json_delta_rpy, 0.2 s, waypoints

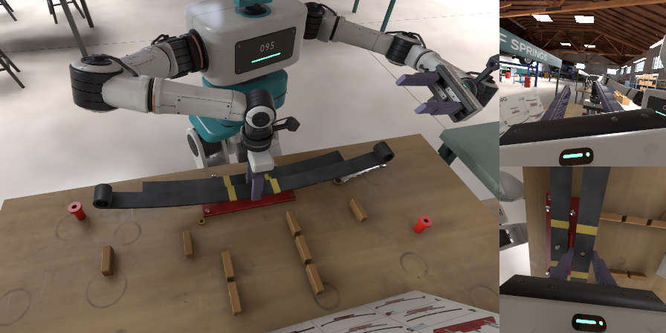R 408 -203 114, 0 0 -100, 94 -33 0, 45. L 547 82 392, -13 -96 25, -94 20 28, 62. Base. Camera 795 -484 743, -54 37 -75, 54 84 3

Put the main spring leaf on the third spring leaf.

{"right": {"position": {"x": -46.3, "y": 17.3, "z": 10.0}, "rotation": {"roll": 0.3, "pitch": 0.3, "yaw": 0.5}, "grip": 0.27}, "left": {"position": {"x": -1.1, "y": 0.7, "z": 0.3}, "rotation": {"roll": 0.0, "pitch": 0.0, "yaw": 0.1}}}
